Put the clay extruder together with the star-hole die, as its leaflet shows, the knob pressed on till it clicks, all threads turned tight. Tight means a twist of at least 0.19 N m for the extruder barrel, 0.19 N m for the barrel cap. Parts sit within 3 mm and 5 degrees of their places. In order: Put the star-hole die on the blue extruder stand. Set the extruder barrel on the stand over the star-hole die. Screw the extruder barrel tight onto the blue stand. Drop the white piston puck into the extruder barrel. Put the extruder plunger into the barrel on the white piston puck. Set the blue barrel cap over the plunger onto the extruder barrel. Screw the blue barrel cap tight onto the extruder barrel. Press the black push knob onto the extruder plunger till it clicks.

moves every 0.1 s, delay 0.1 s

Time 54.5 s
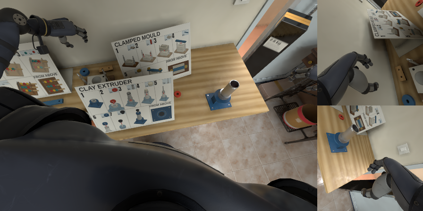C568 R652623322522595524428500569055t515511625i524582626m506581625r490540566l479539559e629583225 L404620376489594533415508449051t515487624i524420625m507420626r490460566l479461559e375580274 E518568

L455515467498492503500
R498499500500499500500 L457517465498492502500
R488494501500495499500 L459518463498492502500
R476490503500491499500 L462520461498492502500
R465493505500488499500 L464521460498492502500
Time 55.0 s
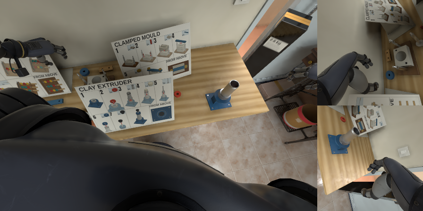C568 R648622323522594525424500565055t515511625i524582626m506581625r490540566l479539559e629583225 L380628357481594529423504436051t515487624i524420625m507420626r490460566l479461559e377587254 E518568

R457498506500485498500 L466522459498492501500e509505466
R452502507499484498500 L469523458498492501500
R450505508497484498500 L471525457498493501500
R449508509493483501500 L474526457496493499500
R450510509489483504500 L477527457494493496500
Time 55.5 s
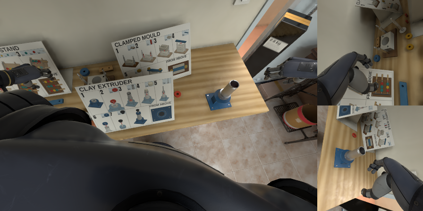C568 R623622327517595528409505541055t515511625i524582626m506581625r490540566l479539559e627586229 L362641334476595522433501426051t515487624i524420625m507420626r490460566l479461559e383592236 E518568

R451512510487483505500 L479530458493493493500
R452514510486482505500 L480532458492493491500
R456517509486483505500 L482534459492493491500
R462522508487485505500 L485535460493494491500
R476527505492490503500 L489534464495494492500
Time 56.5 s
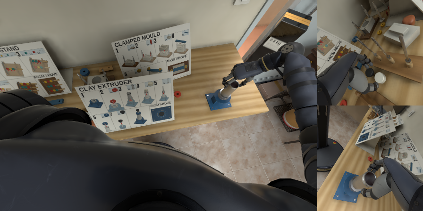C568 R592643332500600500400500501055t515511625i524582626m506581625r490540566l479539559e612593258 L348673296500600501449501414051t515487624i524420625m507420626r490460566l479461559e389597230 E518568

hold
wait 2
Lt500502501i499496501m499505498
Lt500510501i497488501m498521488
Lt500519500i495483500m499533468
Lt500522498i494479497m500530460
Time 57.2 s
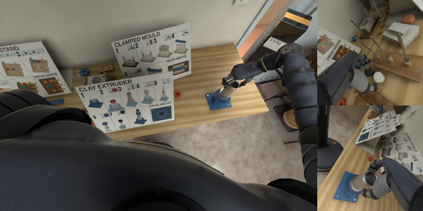C568 R592644332500600500400500501055t515511625i524582626m506581625r490540566l479539559e612594258 L348673295500600500450500414053t515490625i523415626m505427622r490460566l479461559e389597230 E518568

Lt500517498i494485497m501516466
Li496492498
Lm501502493
Lm501500495
Rt500504500i500496500m500496500
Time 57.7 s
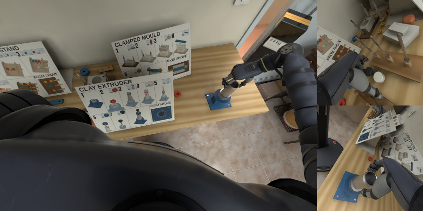C568 R592644332500600500400500501055t515511625i524582626m506581625r490540566l479539559e612594258 L348673295500600500450500414071t515512623i515394624m506457579r490460566l479461559e389597230 E518568

Ri500495500m500495500 Lm500499497
Rt500505500i500495500
Rt499504500i500495500m500495500
Rt499504500i500494500m500495500
Rt500504500i500494500m500495500
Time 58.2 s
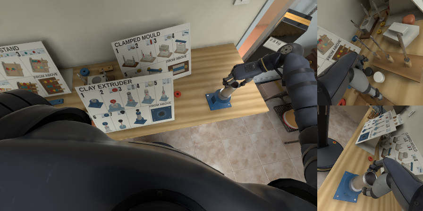C568 R592644332500600500400500501045t515516625i524576626m506576625r490540566l479539559e612594258 L348673295500600500450500414072t515512623i515394624m506457575r490460566l479461559e389597230 E518568

Rt500500499i500499500m500498500
Rt501508499i499495499m500497499r500500499
Rt501518497i499492498m500493498r500500497l500500498
Rt502525494i498488497m500490496l501500497
R500500500500501500500t502523494r500500497
R500500501500509500500t502524494i498486497m500488496r500500497l501501497
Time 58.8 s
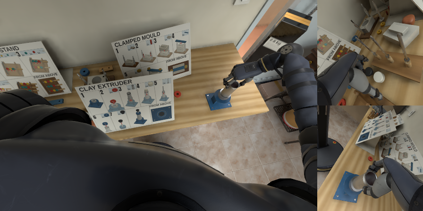C568 R592644332500600500400500501039t515519624i524573625m506573625r490540563l479539558e612594258 L348673295500600500450500414072t515512623i515394624m506457575r490460566l479461559e389597230 E518568

R500500501500520500500m500488497
R500500500500530500500m500489497r500500497l500500498
R501500500500538500500r500500497l500500498
R501500500500545500500
R501500500501549500500i499487497r500501497l500501498
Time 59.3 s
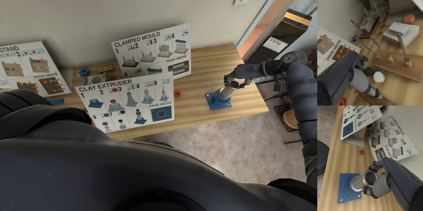C568 R592644332500600500410500543039t515519624i524573625m506572625r490540559l479539554e614598247 L348673295500600500450500414072t515512623i515394624m506457575r490460566l479461559e389597230 E518568

R500500499501550500500
R500501499500549500500
R499501500500549501500r499501499l500501499
R499500500500551500500
R499500500500552500500
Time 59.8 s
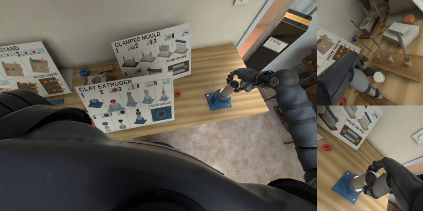C568 R592644332500600500480500598038t514519624i525572625m506572625r490541557l479541552e613604231 L348673295500600500450500414072t515512623i515394624m506457575r490460566l479461559e389597230 E518568

R499501500500552500500r500502499l500501499
R499500500499551500500
R499500500499550500500
R499500501499545499500
R498500501499536499500
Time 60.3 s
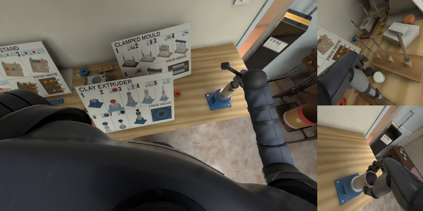C568 R592644332499600501570500572038t514519624i525572625m506572625r490543556l478542551e593618237 L348673295500600500450500414072t515512623i515394624m506457575r490460566l479461559e389597230 E518568

R498500500499521500500t505524494
hold
hold
hold
R499500501499499500500t504519496i498490498m500491497 Lt500492501i500503501
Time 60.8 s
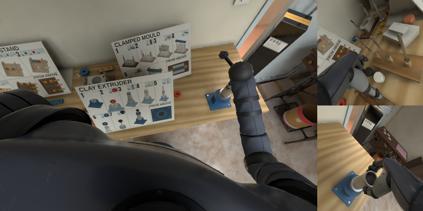C568 R592644331500600501590499544038t514519624i525572625m506573625r490543556l478542551e584620244 L348673295500600500450500414072t515512623i515394624m506457575r490460566l479461559e389597230 E518568

R499500501499497500500t501507499i499496499m500496499 Lt500483502i500511502
R499500501500492500500t500499500i500501500m500501500
R499500501500485500500t500498500i501502500m500502500 Lt500487500i500514500
R499500501499474500500t500497500i501503500m500503500 Lt500489500i500511500
R500501500499464500500t500496500i500504500m500504500e533490479 Lt500489500i500510500
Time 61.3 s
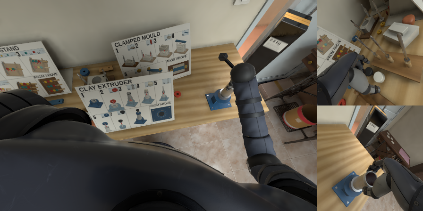C568 R592644332500600501584499555042t515517624i525574625m506574625r490543556l478542551e587620242 L348673295500600500450500414049t516496625i515407626m506457575r490460566l479461559e389597230 E518568

R500501499500456500500t500496500i499505500m500505500r500499502l500499501 Lt500494500i500512500
R500501499500449501500t500498500m500503500r500498506l501498505 Lt500496500i500505500
R501500499500446501500t501500500r500498504l500498504 Li500504500
R501499499500446501500t500501500r500498507l501498506 Lt500498500i500502500
R501500500500448501500 Lt500501500
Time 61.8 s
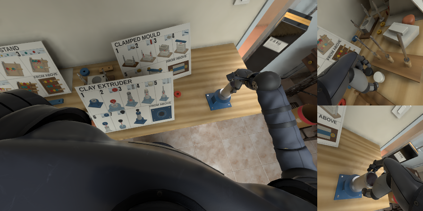C568 R592644332501600500513500599051t515513624i524579625m506579625r490541560l478540554e607610231 L348673296500600501450501414032t515486625i515420626m506457575r490460566l479461559e389597230 E518568

R501500500500450501500r500499505l501499504 Lt500499500
R500499500500450501500r500500502e522468522 Lt500495499i500506499m500500499
R501499500500450501500e514472530 Lt500499500i500501500m500500499
R503500500500449501500r500500501 Lt500499500m500499500
R500500500500446502500 Lm500500501
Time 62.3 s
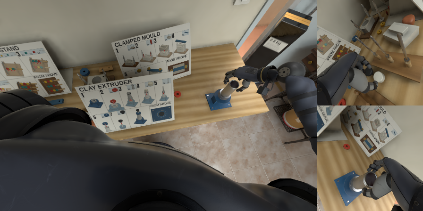C568 R592644332502600500426501568051t515514624i524579625m506579625r490540566l479539559e620594240 L348673295500600500450500414026t516482624i515426625m506457574r490460566l479461559e389597230 E518568

R499499501500446501500
R499499501499446500500
R500500500499446500500
R500499500499446500500
R500499499499446499500
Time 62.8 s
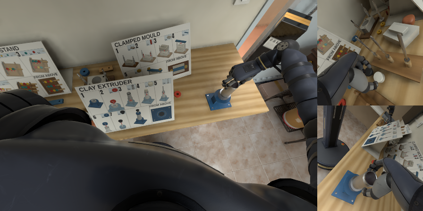C568 R592644332499600501404500473051t515514624i524579625m506579625r490540566l479539559e611588265 L348673295500600500450500414028t515483625i515424626m506457575r490460566l479461559e389597230 E518568

R500499499499446499500e476481536
R500499500499452499500e483479527
R501498500499461499500e489481520
R501499499499476499500
hold
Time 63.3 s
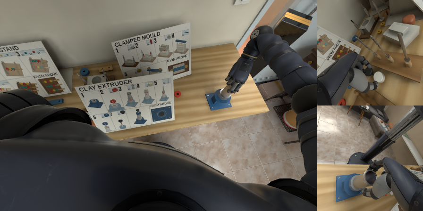C568 R592644332500600500463500407051t515514624i524579625m506579625r490540566l479539559e601578282 L348673295500600500450500414028t515483625i515424626m506457575r490460566l479461559e390597230 E518568

R501500500500498500500
hold
hold
Rt500502500i500498500m500498500
Rt500505500i500495500m500495500
Rt500505500
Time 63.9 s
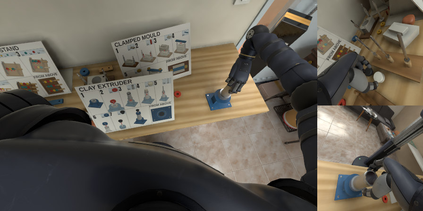C568 R592644332500600500471500404050t515514624i524579625m506579625r490540566l479539559e600577283 L348673295500600500450500414028t515483625i515424626m506457575r490460566l479461559e389597230 E518568

Rt500505500i500495500m500495500
R500500500t500504500i499500500m501500500
Rt500501500i499499500m500499500
Rt501510498i499494499m500495498r500500498l500501499
Rt501518496i499489498m500490497r500500497l501500497
R500500500500501500500t502522495i499487498m500488497
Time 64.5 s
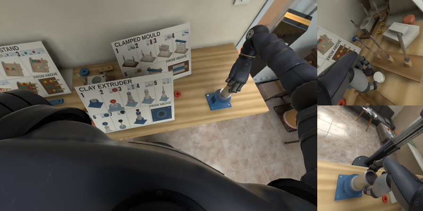C568 R592644332500600500471500404040t515520624i524575625m506575625r490540565l479539559e600577283 L348673295500600500450500414028t515483625i515424626m506457575r490460566l479461559e389597230 E518568

R500500500500507500500r500500497l501500497
R500500500500516500500t501522495i499487498m500488497r500500497
R500500500500527500500l500500498
R500500500500536500500r500500497l500500498
R500500500500544500500e523507476
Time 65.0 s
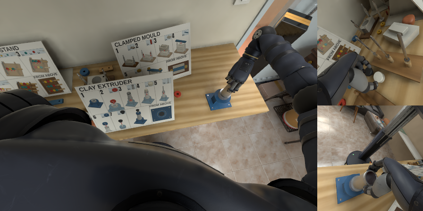C568 R592644332500600500443500418039t514520624i524574626m507574625r490540561l479539555e602578281 L348673295500600500450500414028t515483625i515424626m506457575r490460566l479461559e389597230 E518568

R500500500501549500500t503523494r500501497l500501498
R500500500501552500500
R500500500500553501500
R500500500500553501500m499489497r500501498l500501499e527508452
R500500500500553500500
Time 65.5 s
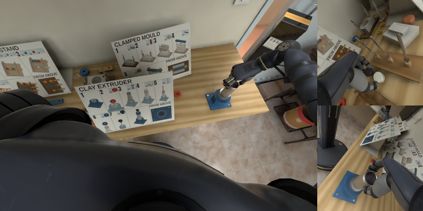C568 R592644332500600500400500499039t515520624i525574626m507573625r490541558l479540552e616584262 L348673295500600501450500414028t515483625i515424626m506457575r490460566l479461559e389597230 E518568

R499500500501551500500
R499500500501548500500t503523494r499501499l500501499
R499501500501546501500e509502468
R498501501500545501500e499514472
R498500501500544500500e487530476
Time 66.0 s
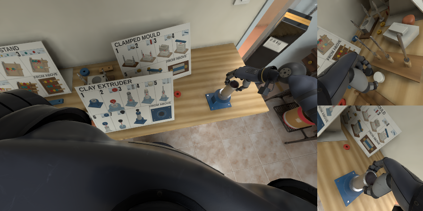C568 R592644332500600500439500579039t514520624i524573626m506573625r490542556l478542551e625586239 L348673295500600501450500414028t515483625i515424626m506457575r490460566l479461559e389597230 E518568

R498500501500546500500e477539482
R499501501500548500500
R499501501500550499500e470534500
R499500501499552499500
R499501501499554499500t506524494i498490497r500501500
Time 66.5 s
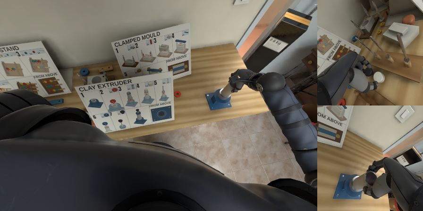C568 R592644332500600501524500597039t513519624i524573626m506573625r490542556l478542551e614603231 L348673296500600501450500414028t515483625i515424626m506457575r490460566l479461559e389597230 E518568

R499501501499554499500
R499500501499547499500
R499500501499537499500
R499500501499522499500
R499500501499509500500
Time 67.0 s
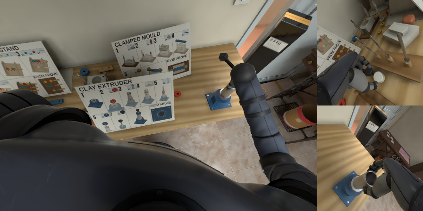C568 R592644332500600501588500547039t515520624i523573625m506573625r490543556l478542551e594616243 L348673295500600500450500414028t515483625i515424626m506457575r490460566l479461559e390597230 E518568

R499500501499502500500
hold
Rt503520495i499491498m500491497
R499500502t501509499i500496500m500496499
R499500502499498500500t500499500i500501500m500501500
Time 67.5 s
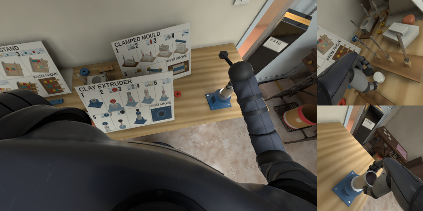C568 R592644332500600501590500544039t515519624i523573625m506573625r490543556l478542551e592616245 L348673295500600501450500414028t515483625i515424626m506457575r490460566l479461559e389597230 E518568

R499500501499493500500t500498500i500502500m500502500e508496497
R499500501499486500500t501497500i500503500m500503500
R500501501499476500500t500497500i500504500m500504500
R500501500500467500500t500497500m500504500r500499502l500499503
R500500499500457500500t500498500r500498506
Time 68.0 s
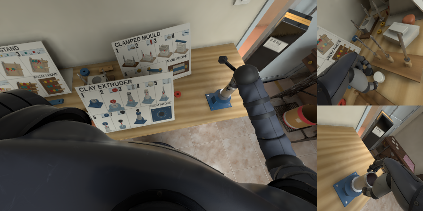C568 R592644332500600500574500567047t515515624i524577625m506577625r490543556l478542551e598614241 L348673295500600500450500414028t515483625i515424626m506457575r490460566l479461559e390597230 E518568

R500501498499450500500r500499505l501498506
R501501498500447500500m501500500r500499503l500499503
R501500500500448501500r500500502l500500503
R501500501500450501500r500500502l500500502e530466501
R500500500500453501500t500501500r500500502e528462511
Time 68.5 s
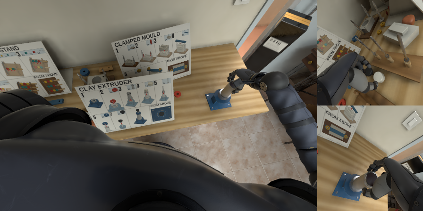C568 R591644332501600500489500599050t515514624i524579625m507579625r490541562l478540557e616601232 L348673296500600501450500414028t515483625i515424626m506457575r490460566l479461559e389597230 E518568

R501500500500455501500r500500502e523462519
R503500500500455501500r500500502l501500501e512473524
R502500500500455501500
R500500501500452501500
R500499501500448501500r500499501l500499501
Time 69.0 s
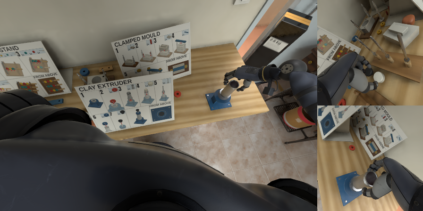C568 R592644332501600500417500556050t515514624i524579625m507579625r490541565l479540559e624586242 L348673296500600501450500414028t515483625i515424626m506457575r490460566l479461559e389597230 E518568

R499499501499446500500
R499500500499446500500
R500499500499446500500
R500499500499446499500e470484548
R500499500499446499500
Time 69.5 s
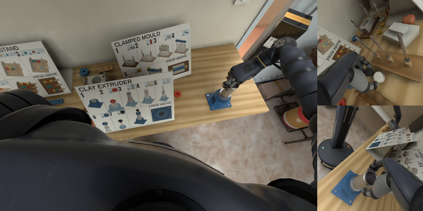C568 R592644332499600501409500459050t515514624i524579625m507579625r490540566l478539560e613584266 L348673295500600500450500414028t515483625i515424626m506457575r490460566l479461559e389597230 E518568

R500499500499447499500
R500499500499454499500
R501499499499464499500
R501499499499479499500
hold
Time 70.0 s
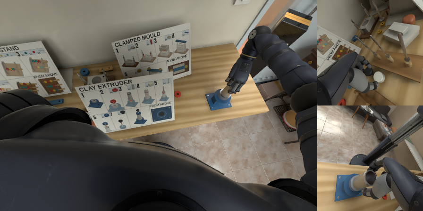C568 R592644332499600500470499405050t515514624i524579625m507579625r490540566l478539560e600578282 L348673295500600500450500414028t515483625i515424626m506457575r490460566l479461559e390597230 E518568

R501500500500499499500
hold
Rt500503500i500497500m500496500
Rt500505500i500495500m500495500
Rt500505500m500495500
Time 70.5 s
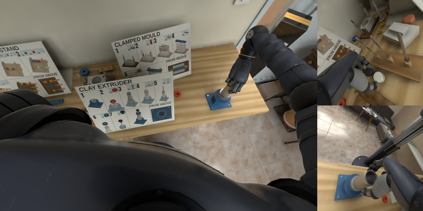C568 R592644332500600500471500404047t515516624i524577625m507577625r490540566l478539560e600578282 L348673295500600500450500414028t515483625i515424626m506457575r490460566l479461559e389597230 E518568

Rt500504500i501500500m500498500
Rt499500500i500501500m499500500
Rt500507499i500496500m500496499r500500499l501500499
Rt501516497i499491499m500491498r500500497l501501498
Rt502523495i499488498m500487496l501500497
R500500500500501500500r500500497l501500497
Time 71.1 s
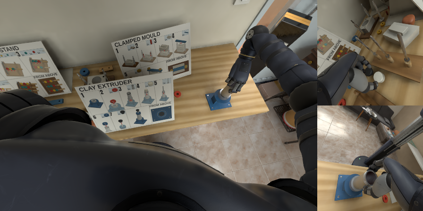C568 R592644332500600500470500404040t515520624i524575626m507575625r490540564l479539558e600578282 L348673295500600500450500414028t515483625i515424626m506457575r490460566l479461559e389597230 E518568

R500500500500509500500t502523494i498487497m499487496r500500497l501500497
R500500500500518500500r500500497
R500500500500529500500r500500497l500500498e511502490
R500500500500538500500r500501497l500500498
R500500500501545501500
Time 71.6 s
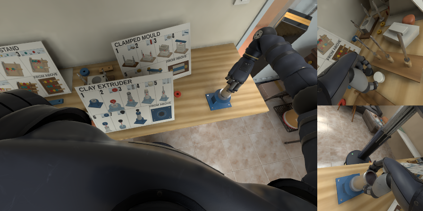C568 R592644332500600499440500420039t515521624i524574625m506574625r490540560l479539554e602579280 L348673295500600500450500414028t515483625i515424626m506457575r490460566l479461559e389597230 E518568

R500500500501550501500i499488498r500501498l500501498
R500500500500552500500e530512458
R500500500500552500500
R499500500500553500500r500501498l500501499
R499501500500553500500
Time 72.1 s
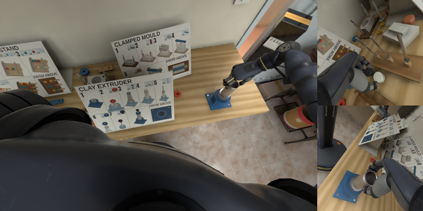C568 R592644332501600500400501503039t515520624i524574625m506573625r490541558l479540552e616585261 L348673296500600501450500414028t515483625i515424626m506457575r490460566l479461559e389597230 E518568

R499500500501550501500e519500456
R500500500501548501500m500489497r499502499l500501499
R499501500500545500500
R498500501500543500500e499513474
R498500501501543500500e486531477
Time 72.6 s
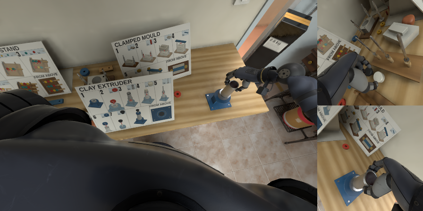C568 R592644332501600500441501581039t514520624i524573625m506573625r490543556l478542551e626586239 L348673295500600501450500414028t515483625i515424626m506457575r490460566l479461559e389597230 E518568

R498500501501545500500e474543481
R499501501500548500500e469542490
R500501501499551500500
R500501501499553500500
R500501501500554499500
